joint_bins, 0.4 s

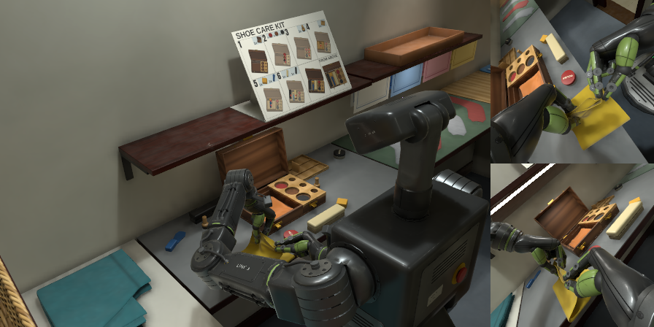R joints 8 24 -60 125 -49 -72 149, 425 -32 67, 75 61 -26, 62 -78 -5, 0, tips 14 37 125, 25 45 124, 8 50 126, -10 43 56, -22 42 51. L joints 69 8 -66 70 75 -85 -33, 501 -21 58, -3 29 -96, -1 96 29, 0, tips 16 -37 125, 25 -48 125, 8 -48 126, -10 -43 56, -22 -42 51. Torso joints 376. Base. Camera -331 658 913, 69 -54 -48, -64 -77 -6

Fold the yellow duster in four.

116 130 137 120 125 138 158 0 128 128 128 128 128 128 128 128 128 128 128 128 128 128 128 131 110 114 111 115 125 130 0 128 128 128 128 128 128 128 128 128 128 128 128 128 128 128 128 128 128 128
